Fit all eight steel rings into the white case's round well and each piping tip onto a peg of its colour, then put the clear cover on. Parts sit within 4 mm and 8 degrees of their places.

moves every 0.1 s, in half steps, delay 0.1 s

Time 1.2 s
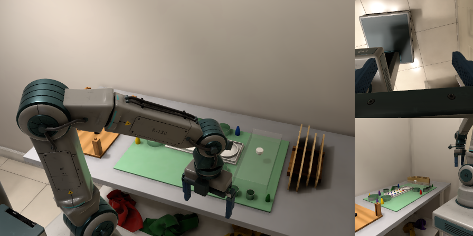C536 R513691415500600500585500448110e432600400

hold
B505500503
B518500510
B535501520
B548501528
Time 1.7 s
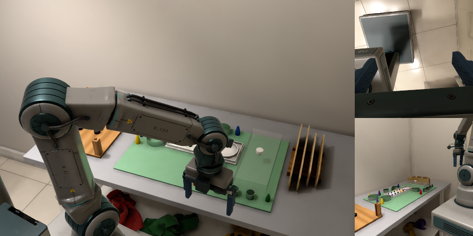C536 R514691419501600500586500449110e433600402

B553502531
B549501528
B537501522
B519500510
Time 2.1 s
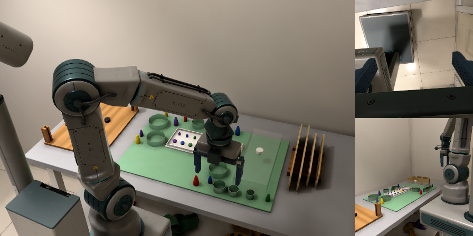C536 R522691445500600500590500457110e442600420

hold
hold
hold
hold
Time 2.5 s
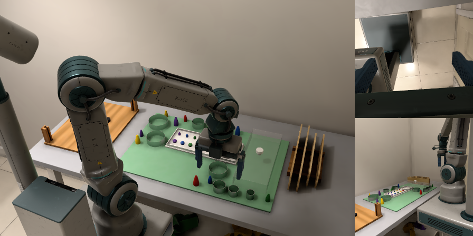C536 R523691447501600500591500458110e444600424

hold
hold
R513514513500504500500
R530530527500510500500
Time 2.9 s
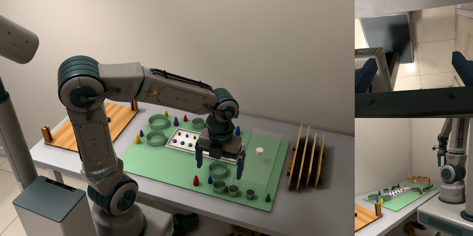C536 R523691447501600500590500457110e444600424

R548550546500516500500
R559562555500520500460
R564568559500522500460
R564572559500522500460
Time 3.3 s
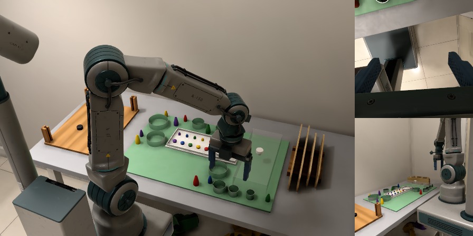C536 R533701456500600500585500447083e456600437

R563574557502520499475
R560576557502520499500
R557580554502520499500
R555584551500518500500
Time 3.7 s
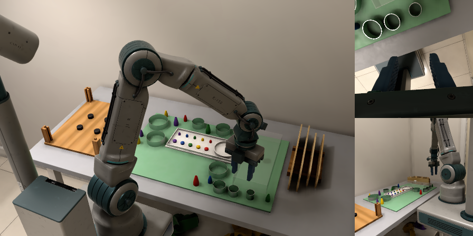C536 R545717468500600500576500435045e473605455

R547588542500516500500
R539584535500512497500
R523568522500508497500
R510548512502504499500
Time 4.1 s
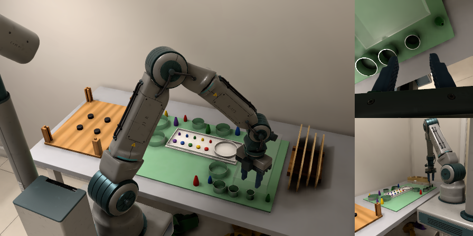C536 R554734476500600500570500428045e488615469

R503524503
hold
hold
hold
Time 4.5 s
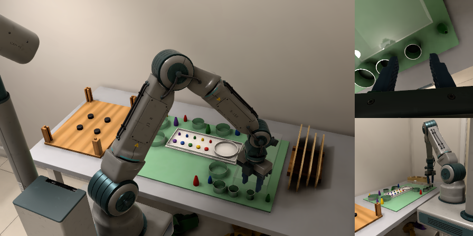C536 R555738476500600500569500427045e492619471

hold
R501514502
R500530503
R500544503
R500546500
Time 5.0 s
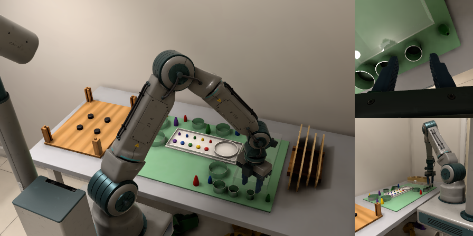C536 R555741477500600500569500427045e493620472

R500538500
R500526500
hold
R500504500
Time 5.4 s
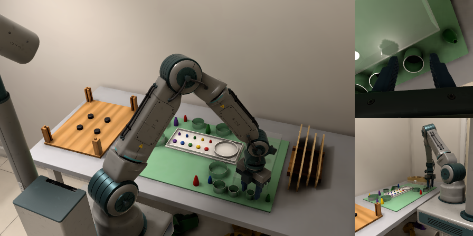C536 R555749477500600500569500427045e497623473

hold
R500500500500500500460
R500500500500500500460
R500500500500500500460
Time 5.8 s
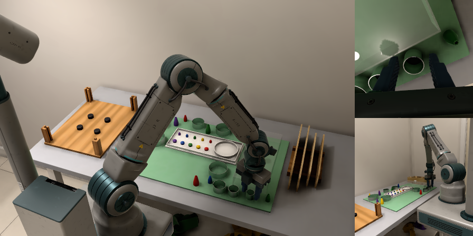C536 R555749477500600500569500427029e498624473

R500500500500500500490
R500488500500500500490
R499466498500500500490
R498438501
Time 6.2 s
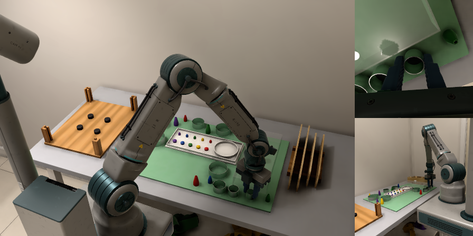C536 R555748477500600500569500427028e497623473

R500412503
R493410524500502500500
R486428558500504500500
R478458590498506501500
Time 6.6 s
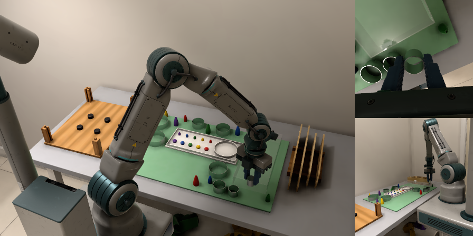C536 R555733478500600501568500427028e489616470

R476478606498508501500e467506545
R474490607500510500500
R472496608500510500500
R474500607500508500500
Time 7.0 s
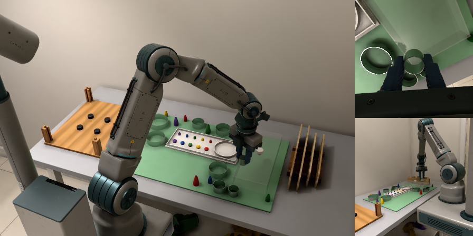C536 R550727501500600500564500423028e482617477

R475502608500508500500
R475508608502508499500
R474518607502508499500
R476534597500508500500
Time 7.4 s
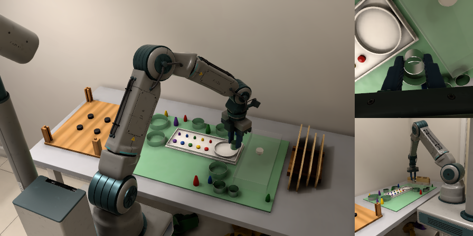C536 R545728522500600500559500419028e479621487

R481552583500508500500
R487560560
R493556532
R496536511
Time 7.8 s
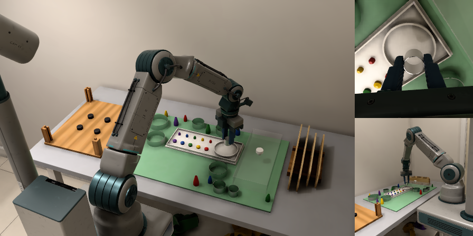C536 R541738538500600499555499417028e479630497

R498516501
hold
hold
R502500499
hold
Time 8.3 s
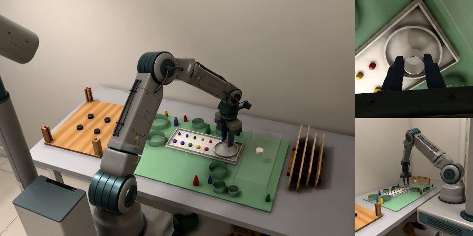C536 R541742538500600500555500417028e480632499

hold
hold
hold
R502500499
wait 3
R496512501
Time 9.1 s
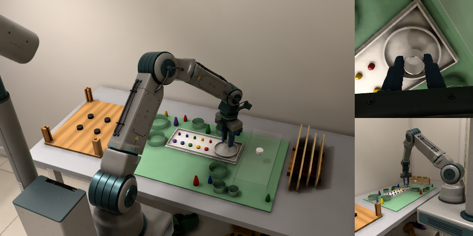C536 R541742538500600500556500417028e480632499

R494524502
R494530502
R497524503
R500514500
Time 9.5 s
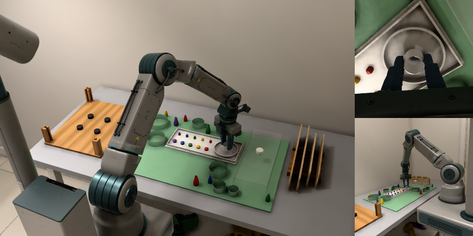C536 R540746538500600500556500417028e481634500

R500506500
hold
hold
R500502500500502500511
hold
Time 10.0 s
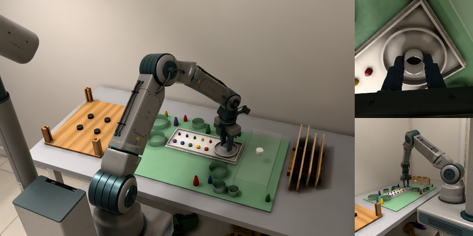C536 R540747538500600500556500417028e481635501

hold
hold
R500488500
R500468500
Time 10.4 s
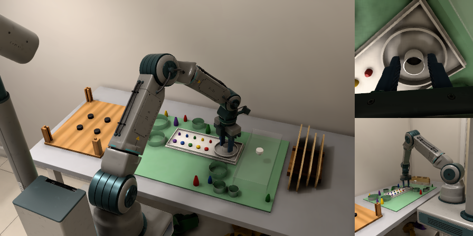C536 R540748538500600500555500416039e481635501

R501444492
R501426476500502500500e477458469
R501430448500506500500e477452459
R501452419500510500500e483450452
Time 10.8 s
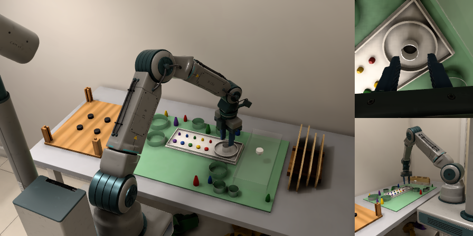C536 R540738537500600500554500416039e478630497

R503476397500514500518e491454448
R503488391501516502500
R502496389500516500500
R501500391498514501500
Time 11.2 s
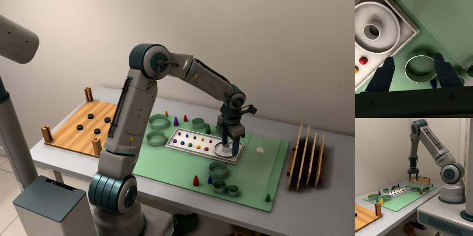C536 R540731515500600501546501411057e476620487

R501502391498514501500
R503504391500514500500
R502512395500514500500
R501522403498512501500
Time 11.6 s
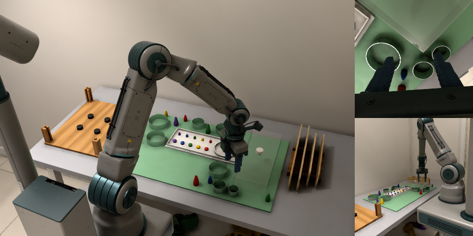C536 R541732493501600501537501407057e477614477

R500532430498510501500
R500536466
R501528492
R501516502
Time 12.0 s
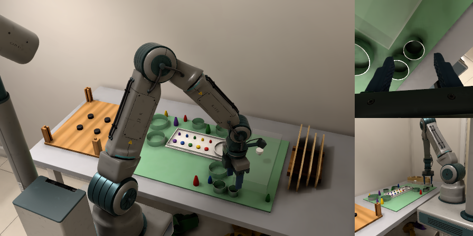C536 R541738481500600501531501405057e481614473

R500504500
hold
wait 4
R500498503
hold
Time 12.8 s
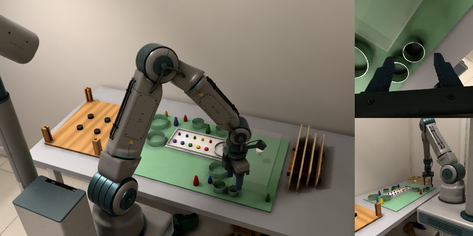C536 R541739481500600500531500405057e482615474

hold
hold
R499514498
R500530497
R500542497
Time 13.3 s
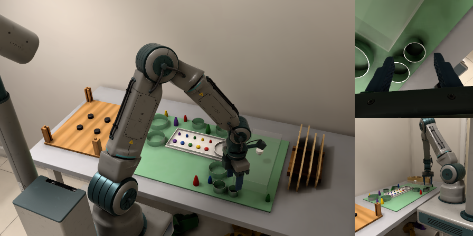C536 R541739482500600500532500405057e482615475

R502544499
R500536500
R500526500
R500512500
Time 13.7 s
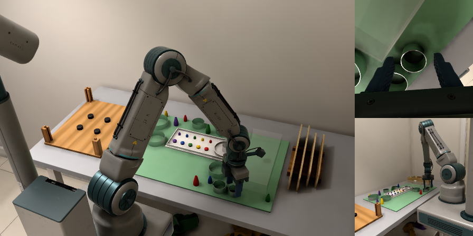C536 R541748481500600500532500405057e487619477

hold
hold
R500500500500500500460
R500500500500500500460
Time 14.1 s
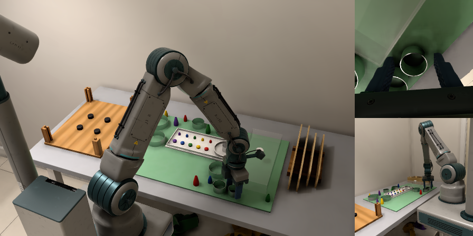C536 R541749481500600500531500405057e488620477

R500500500500500500460
R500498500500500500490
R500494500500500500490
R500476500500500500490
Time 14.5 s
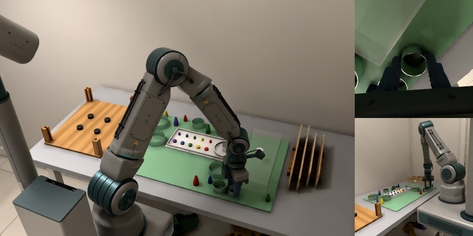C536 R541749481500600500531500405037e488620477

R498450501
R499418506e446466482
R500402516
R498418551500502500500
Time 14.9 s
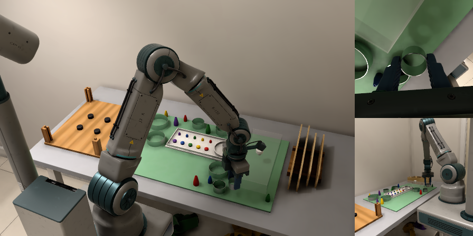C536 R541737482500600500531500405037e482616475

R499448587500504500500
R499476612498506501500
R497490619
R497496619500504500500
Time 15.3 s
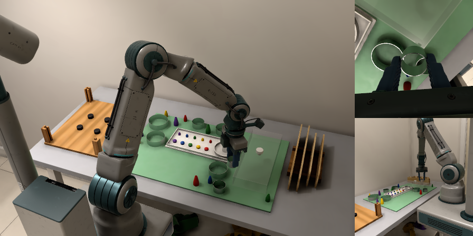C536 R541727500500600500529500404037e474614477

R497500619502506499500
R499506618502506499500
R497514616502506499500
R498528605
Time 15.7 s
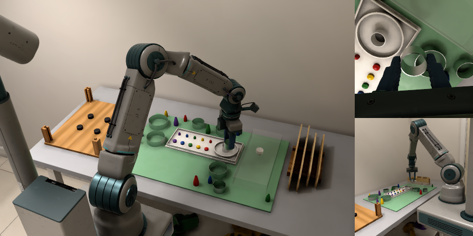C536 R540728523500600500525500403037e474621489

R500544588500504500500
R499550552e508544545
R501544520e506528526
R500524500e502510509
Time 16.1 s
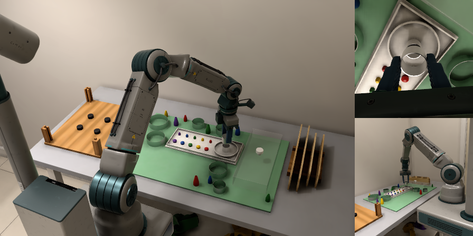C536 R540736539500600499523499403037e475631500

hold
hold
hold
R500512500
R499524498
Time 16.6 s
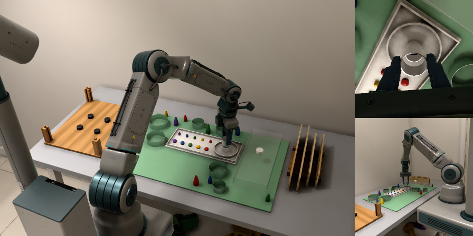C536 R540738538500600500523500403037e476632501

R499536498
R500536500
R500532500
R500524500
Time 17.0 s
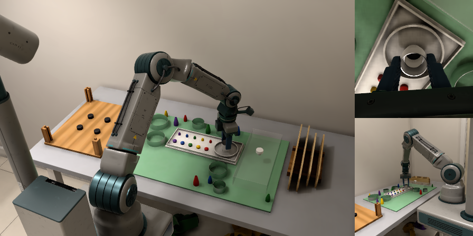C536 R540744538500600500523500403037e477635503

hold
hold
R500500500
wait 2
R500500500500500500511
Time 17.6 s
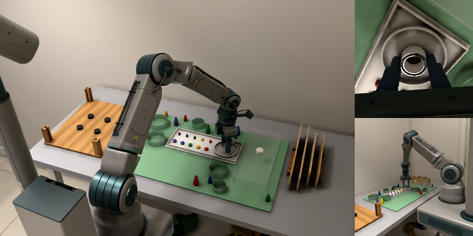C536 R540747538500600500523500403037e478636503

hold
hold
hold
R500490500
R500470500
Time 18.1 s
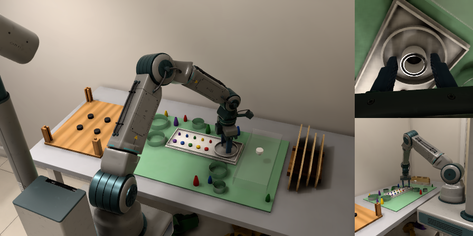C536 R540747538500600500523500403048e478636503

R500442497
R499416493
R493420472500502500500
R486448436500506500500
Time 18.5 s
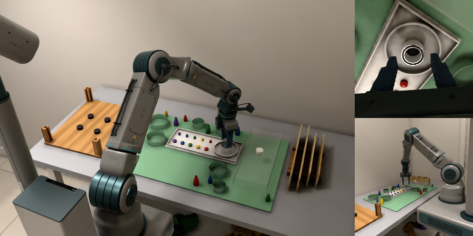C536 R540737538500600500523500403048e476631500

R479478406500510500518
R479490393500512500500
R476496393500510500500
R478500394498510501500e485462450
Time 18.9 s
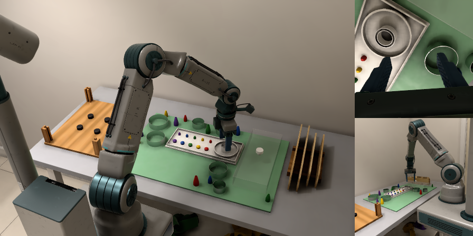C536 R536730522501600501517500402066e471620489

R478502394498510501500e487468453
R478506394500510500500e490470454
R479516398500510500500
R482530412498510501500
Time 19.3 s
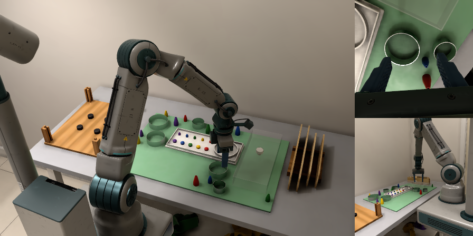C536 R531730500501600501511501401066e469613479

R486538439498506501500
R493538469
R498528491
hold
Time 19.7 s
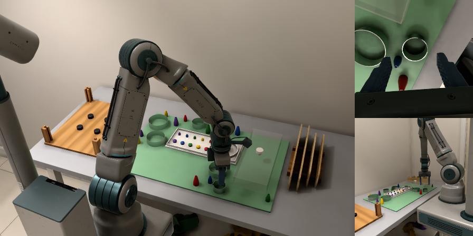C536 R528737487500600501506501400066e471612476

hold
hold
R500500500
R500502500
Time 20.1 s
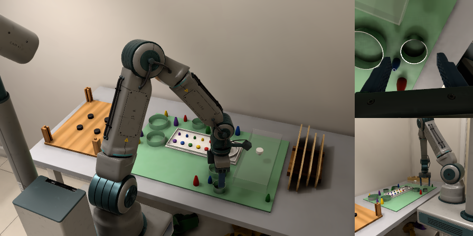C536 R528739487500600500506500400066e472613477

R500514500
R502528499
R502540499
R500544500
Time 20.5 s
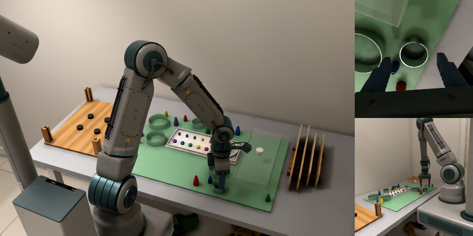C536 R529742487500600500506500400066e474614478

R500536500
R500524500
R500510500
R500504500
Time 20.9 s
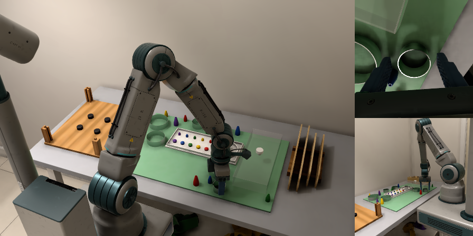C536 R529749487500600500506500400066e479617481

hold
R500500500500500500460
R500500500500500500460
R500500500500500500460
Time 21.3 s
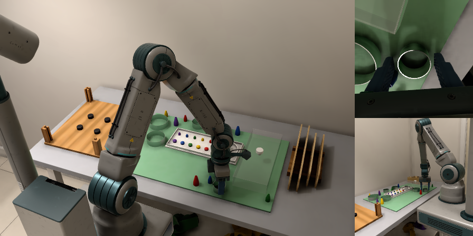C536 R529749487500600500506500400058e479618481

R500500500500500500490
R500496500500500500490
R500480500500500500490
R501462504
R506444529
